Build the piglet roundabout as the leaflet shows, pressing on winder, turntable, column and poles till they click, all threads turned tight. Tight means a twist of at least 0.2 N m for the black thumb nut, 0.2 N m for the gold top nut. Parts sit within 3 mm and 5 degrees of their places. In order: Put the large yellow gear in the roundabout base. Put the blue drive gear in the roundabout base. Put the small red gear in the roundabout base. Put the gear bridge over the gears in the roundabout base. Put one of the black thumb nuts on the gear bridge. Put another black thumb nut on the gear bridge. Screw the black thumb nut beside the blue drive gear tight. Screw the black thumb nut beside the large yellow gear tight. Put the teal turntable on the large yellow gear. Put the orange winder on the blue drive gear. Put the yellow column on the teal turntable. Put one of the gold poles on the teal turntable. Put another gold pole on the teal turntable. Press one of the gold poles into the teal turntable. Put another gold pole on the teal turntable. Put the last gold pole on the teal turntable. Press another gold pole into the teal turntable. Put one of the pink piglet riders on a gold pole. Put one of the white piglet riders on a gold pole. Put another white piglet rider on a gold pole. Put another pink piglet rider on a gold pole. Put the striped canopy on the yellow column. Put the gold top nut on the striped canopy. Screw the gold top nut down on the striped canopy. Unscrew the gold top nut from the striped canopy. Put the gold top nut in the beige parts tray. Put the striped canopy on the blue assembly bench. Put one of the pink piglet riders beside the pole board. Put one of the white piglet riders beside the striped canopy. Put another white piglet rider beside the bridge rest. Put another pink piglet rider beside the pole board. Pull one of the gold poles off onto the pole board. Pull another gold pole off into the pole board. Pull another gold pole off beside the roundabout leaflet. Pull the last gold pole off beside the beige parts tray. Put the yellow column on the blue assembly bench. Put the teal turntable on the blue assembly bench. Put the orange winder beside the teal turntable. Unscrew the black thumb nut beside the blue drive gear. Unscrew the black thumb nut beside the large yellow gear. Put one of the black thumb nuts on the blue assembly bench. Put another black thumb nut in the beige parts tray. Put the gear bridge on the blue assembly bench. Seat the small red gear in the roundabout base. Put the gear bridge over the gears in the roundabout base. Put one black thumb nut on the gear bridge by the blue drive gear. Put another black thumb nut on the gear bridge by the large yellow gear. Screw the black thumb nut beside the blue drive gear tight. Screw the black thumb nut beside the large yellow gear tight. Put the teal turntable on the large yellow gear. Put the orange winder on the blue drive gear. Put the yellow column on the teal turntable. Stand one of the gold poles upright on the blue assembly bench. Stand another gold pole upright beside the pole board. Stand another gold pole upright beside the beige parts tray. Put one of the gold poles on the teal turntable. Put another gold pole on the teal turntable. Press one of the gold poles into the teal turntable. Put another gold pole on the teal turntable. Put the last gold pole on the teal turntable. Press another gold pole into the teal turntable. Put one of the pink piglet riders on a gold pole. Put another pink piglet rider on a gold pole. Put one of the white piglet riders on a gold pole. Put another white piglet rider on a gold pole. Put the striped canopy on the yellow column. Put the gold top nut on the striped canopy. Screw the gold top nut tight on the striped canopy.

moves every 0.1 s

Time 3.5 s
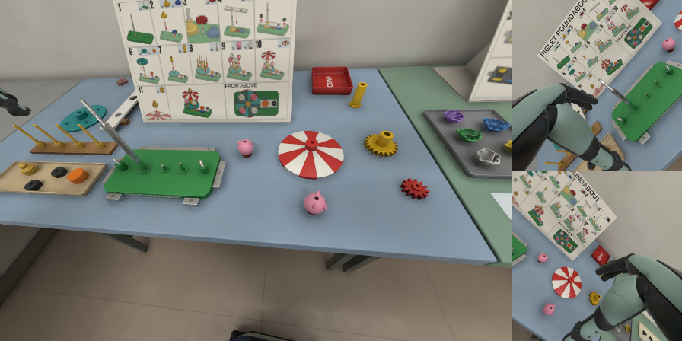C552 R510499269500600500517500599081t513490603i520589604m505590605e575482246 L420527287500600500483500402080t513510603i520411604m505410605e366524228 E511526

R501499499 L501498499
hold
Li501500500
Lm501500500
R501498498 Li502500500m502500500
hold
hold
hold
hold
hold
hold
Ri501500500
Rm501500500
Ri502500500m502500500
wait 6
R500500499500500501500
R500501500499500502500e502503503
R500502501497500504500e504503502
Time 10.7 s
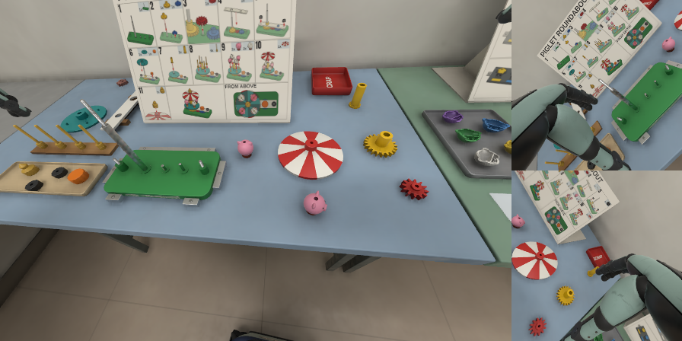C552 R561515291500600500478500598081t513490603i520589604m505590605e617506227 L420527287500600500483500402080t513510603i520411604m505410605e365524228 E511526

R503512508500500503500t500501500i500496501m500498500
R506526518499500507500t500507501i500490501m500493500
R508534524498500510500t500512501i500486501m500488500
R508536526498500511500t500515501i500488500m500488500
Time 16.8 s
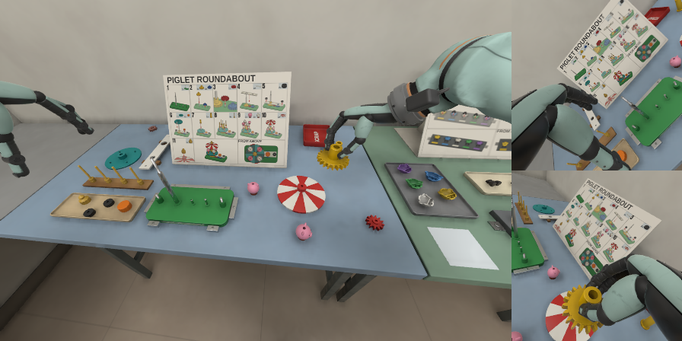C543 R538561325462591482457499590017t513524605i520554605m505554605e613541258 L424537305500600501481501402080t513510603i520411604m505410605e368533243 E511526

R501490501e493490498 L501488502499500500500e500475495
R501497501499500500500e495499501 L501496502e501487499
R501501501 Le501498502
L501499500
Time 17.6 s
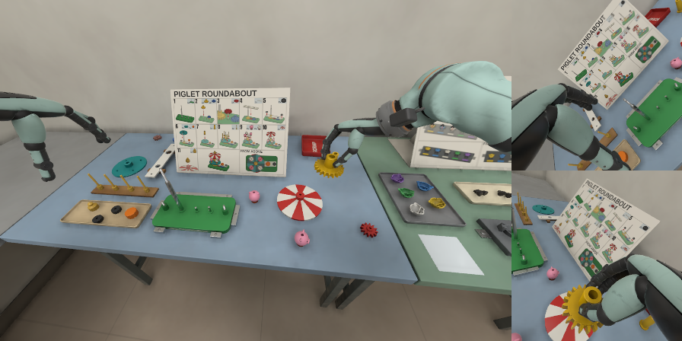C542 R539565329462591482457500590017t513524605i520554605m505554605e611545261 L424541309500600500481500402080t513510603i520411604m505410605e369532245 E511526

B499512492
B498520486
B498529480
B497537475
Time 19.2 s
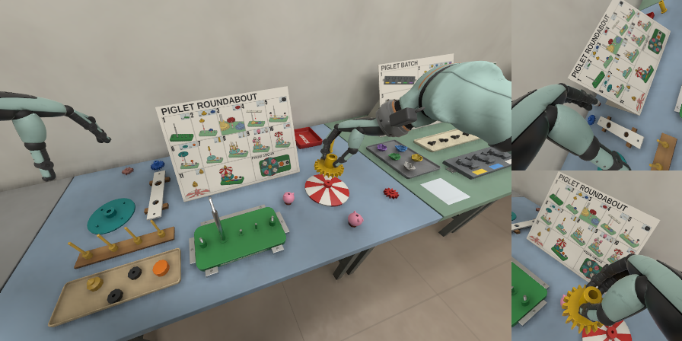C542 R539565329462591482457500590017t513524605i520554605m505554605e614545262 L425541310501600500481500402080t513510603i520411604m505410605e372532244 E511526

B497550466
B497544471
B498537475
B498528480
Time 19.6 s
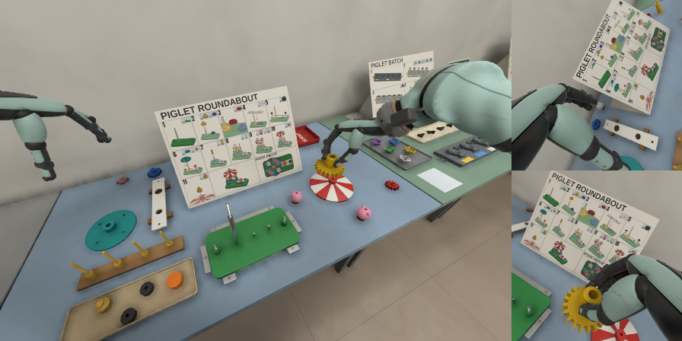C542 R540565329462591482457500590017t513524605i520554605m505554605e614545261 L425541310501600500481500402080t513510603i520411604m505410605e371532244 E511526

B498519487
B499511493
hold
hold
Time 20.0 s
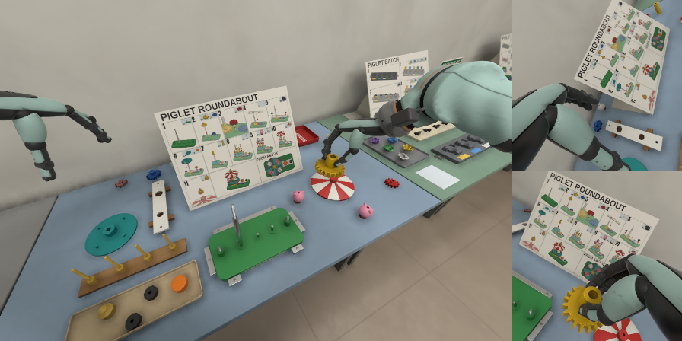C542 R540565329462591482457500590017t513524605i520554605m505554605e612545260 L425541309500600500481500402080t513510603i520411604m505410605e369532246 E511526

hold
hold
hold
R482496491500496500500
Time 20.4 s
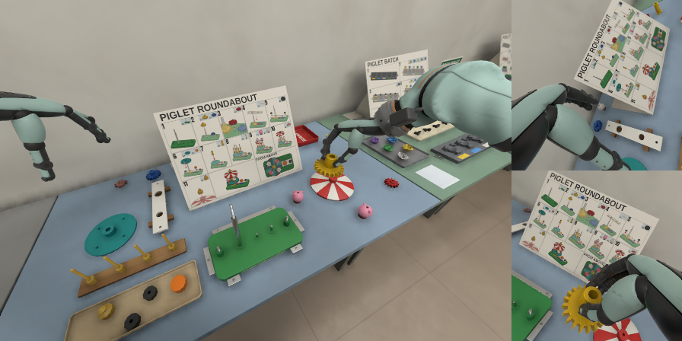C542 R538565329462591481457500590017t513524605i520554605m505554605e611545261 L424541309500600500481500402080t513510603i520411604m505410605e369532245 E511526

R465494483500492500500t501510497i499495499m501496499
R457492480500490500500
R454492479500489500500t501512496i498494498m500495498
R453492478500489500500t501513496m499493498
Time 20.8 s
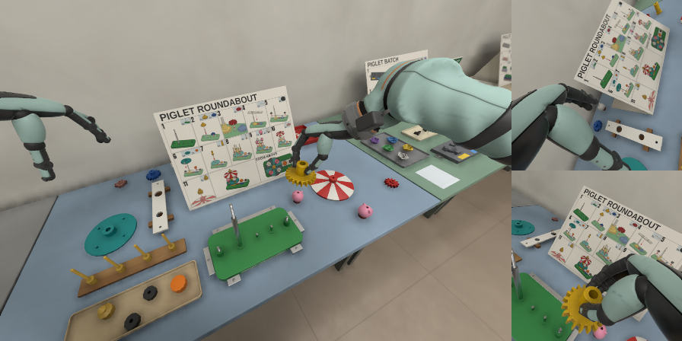C542 R519563320466591476443501582017t513525604i520554605m506555605e605543267 L424541309500600500481500402080t513510603i520411604m505410605e369532245 E511526

R453491478500489501500i499493497
R453491478500489501500i499493498
R453492478500489501500m500493497
R453492478500489501500t501511497i499495499m500494498
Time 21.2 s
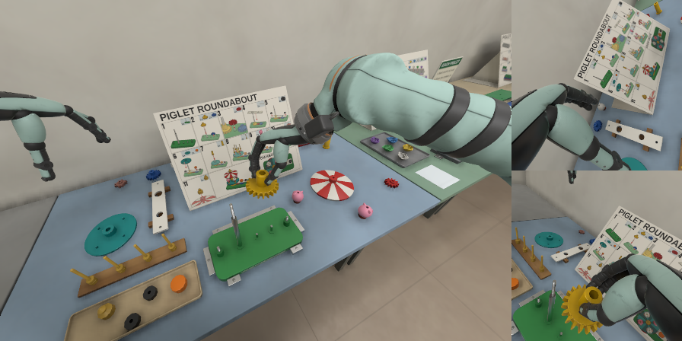C542 R497560311470591470430501571016t513525604i520553605m505554606e593541275 L424541309500600500481500402080t513510603i520411604m505410605e369532245 E511526

R456493479500490500500t501512496i499494498m500494497
R466499483500492500500t501513496i499493498
R478505488500495501500t501511497i499494498m500494498
R490504493t501510498i499495499m500495499
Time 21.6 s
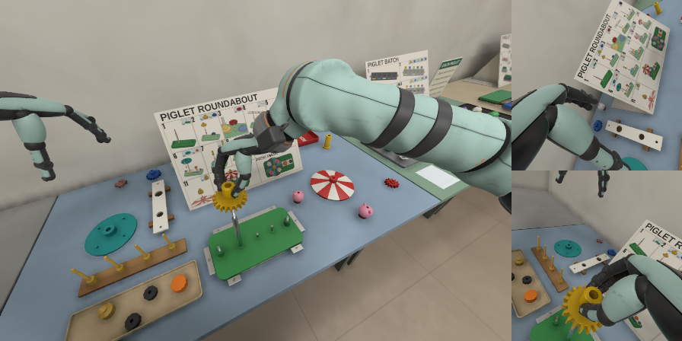C542 R484561304474591467423501563017t513525604i520553605m505554605e582540280 L425541309500600500481500402080t513510603i520411604m505410605e369532245 E511526

Rt501509498
Rm500495498
R501498499
R500499499501500500500
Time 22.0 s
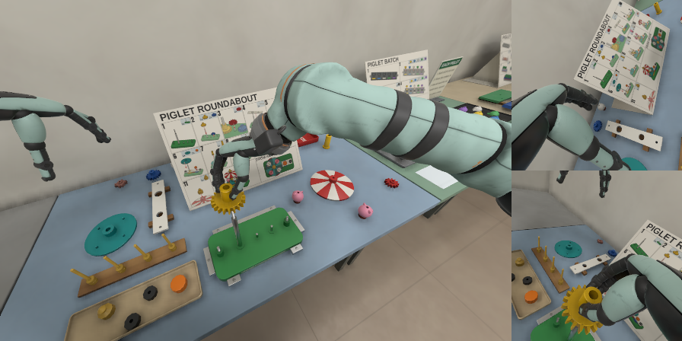C542 R484561304473591467423501564017t513524605i519554605m505554606e581541280 L425541309500600500481500402080t513510603i520411604m505410605e369532245 E511526

R501500498503502499500
R502502497505504498500
R503503497506504499500
R502505497505503499500
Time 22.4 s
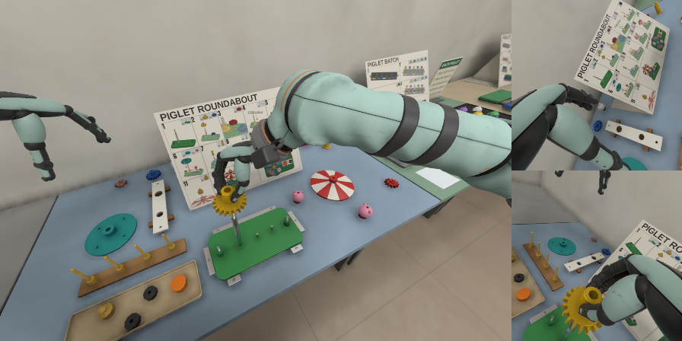C542 R484563304474593475426497567017t513524605i519553605m505554606e582540280 L425541309500600500481500402080t513510603i520411604m505410605e369532245 E511526

R501511498503502499500
R501516499
R501520499
R501521498
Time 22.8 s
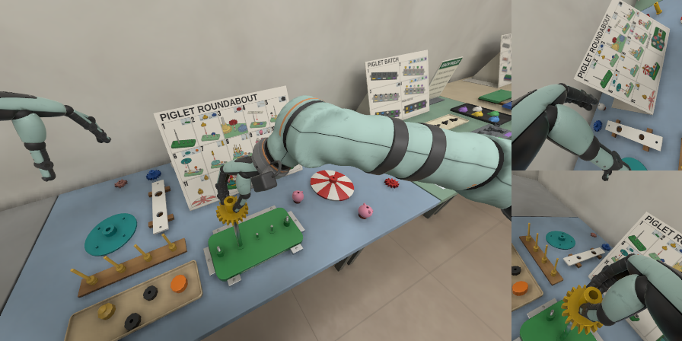C542 R484571304474594477427497568017t513524605i519553605m505554606e583543280 L425541309500600500481500402080t513510603i520411604m505410605e369532245 E511526

R501512498
hold
hold
R500500499499500500500
R501502499498500501500
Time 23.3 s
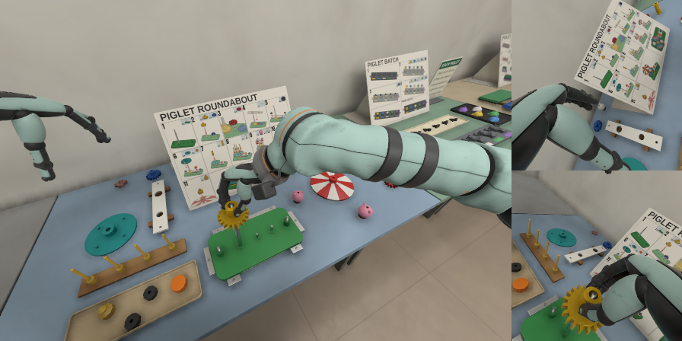C542 R484573304474594476427497568017t513524605i519553605m505554606e584546280 L425541309500600500481500402080t513510603i520411604m505410605e369532245 E511526

R501503499
R501504499
R501504499
R501503498
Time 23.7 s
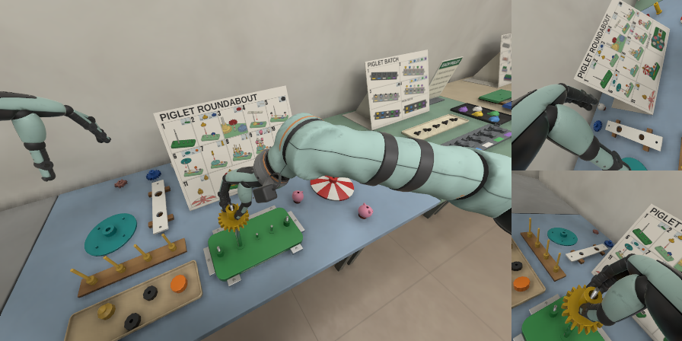C542 R484576304473593475427497568017t513524605i519553605m505554606e584548280 L425541309500600500481500402080t513510603i520411604m505410605e369532245 E511526

hold
R501499499
hold
hold
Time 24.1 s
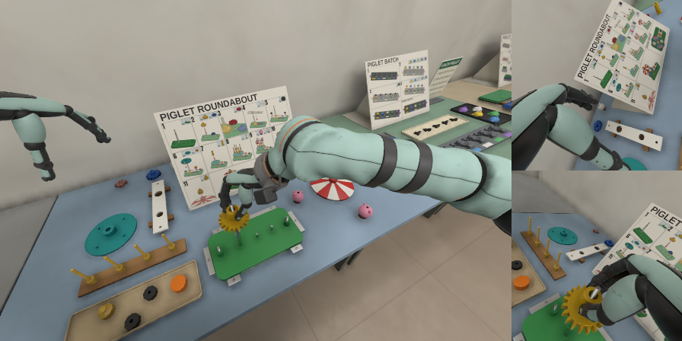C542 R484576304473593475427497568017t513524605i519554605m505554606e584548280 L425541309500600500481500402080t513510603i520411604m505410605e369532245 E511526

R500511498
R500524498
R501529499
R501529499t500510497i500496498
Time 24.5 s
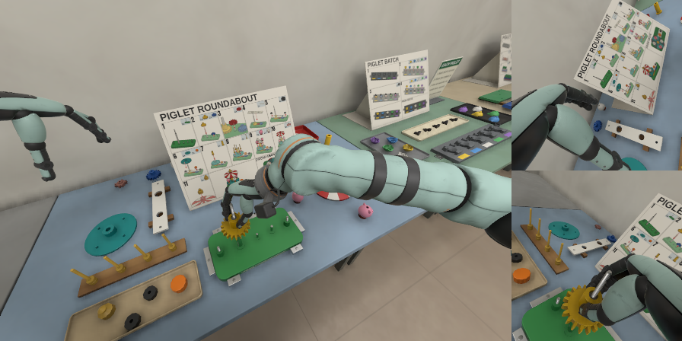C542 R484585304473593475427498568017t513524605i519553605m505554605e584554279 L425541309500600500481500402080t513510603i520411604m505410605e369532245 E511526

R501529498500500500500
R501530498
R500529499
R501527499
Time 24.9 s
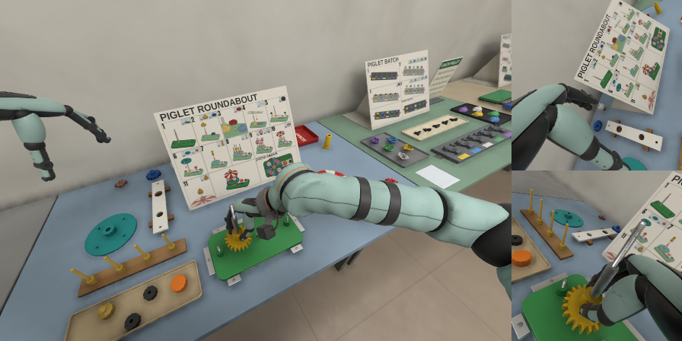C542 R484599304473593475427498568017t512525604i520553605m505555606e584563278 L425541309500600500481500402080t513510603i520411604m505410605e369532245 E511526

R501518499
R501510499
R500504498
hold
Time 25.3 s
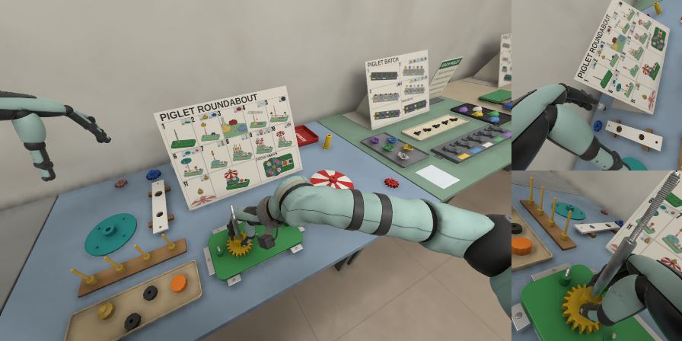C542 R484605304473593475427498568017t512525604i520554605m505555606e584567277 L425541309500600500481500402080t513510603i520411604m505410605e369532245 E511526

R501499499
hold
Rt501508498i499496499 L500500501t500498501i500505501m500503500
Rt500503500i500499500m500498500 L495511513500497500500t500492501i500511501m500508500
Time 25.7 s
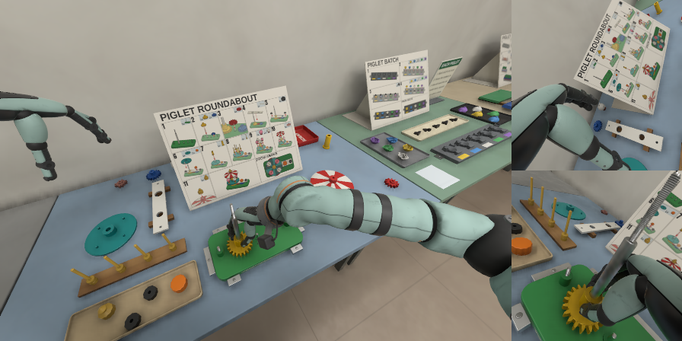C542 R484605304473593475427498568017t512525604i520554605m505555606e584567278 L424542311500600500482500402080t513510604i520414605m505412605e369532246 E511526

R501498499t500499500i500501500m500501500 L489522527500493500500t500488501i500514501m500512500
Rt500499500i500501500 L485528534500492500500t500488501i500512500m500512500
R501496499t500498500i500502500m500502500 L484530535501491500500i500511500m500512500
R504485502t500498500i500503500m500503500 L484530535501491501500t500494499i500511500m500512500
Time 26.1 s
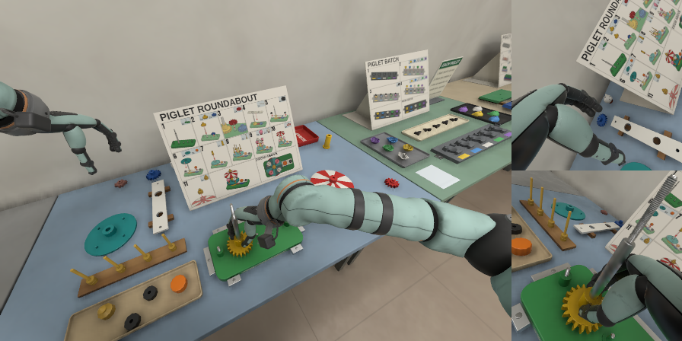C542 R485604304473593475427498568021t512523605i520556605m505557606e584567277 L418556326501600499494499400055t513496606i520430606m505427605e370531247 E511526

R510475506t500494500i500506500m500506500 L485529535501491501500t500497498i500511500m500512500
R522476509501503499500t500494500i500506500m500506500 L485529535502491500500t500493499i500505500m500511500
R535481512501506498500 L484530535502491500500t500490500i500505500m500505500
R544488513501508498500 L484530535501491500500t500489500m500504500
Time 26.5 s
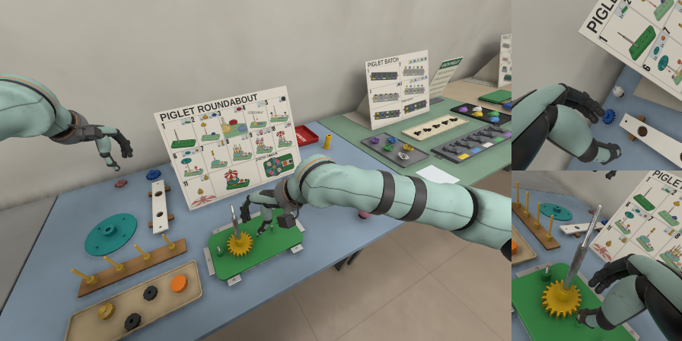C542 R496595309474594478431498573033t512517605i520562605m506563606e591560276 L410570342501600499508499400037t513488605i520438606m505438605e374526253 E511526

R548493513502509497500m500500499 L485529536501491501500t500496499i500505499m500503499
R550496513502509496500 L485529536502492501500t501482496i499511497m500511497
R550496513502509496500 L484530536502492500500t500497500i500499500m500501500e526495533
R549496513502510497500 L484530536502491500500t501488498i500504499m500504499
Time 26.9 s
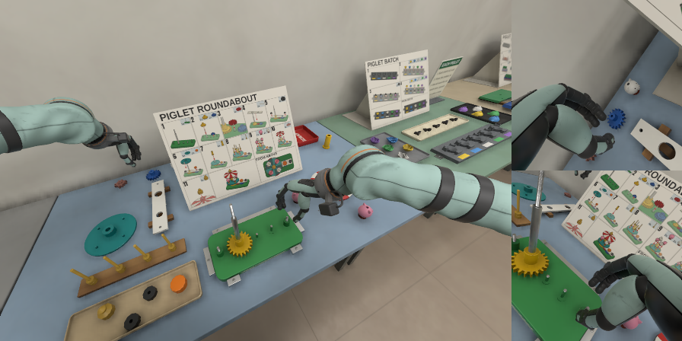C542 R518594316475596484442499582033t512516605i520562605m505562605e605556267 L403584359500600498521498402021t513477603i519444604m505444604e384520265 E511526

R549496513501510497500 L484530535502491500500t499505502i501494502m500495502
R550498513501509496500 L485529536502491501500i500497501
R549500513502509496500 L486529535501491501500i500496501m500496501
R549501514502510497500 L489527526501494500500t500503500
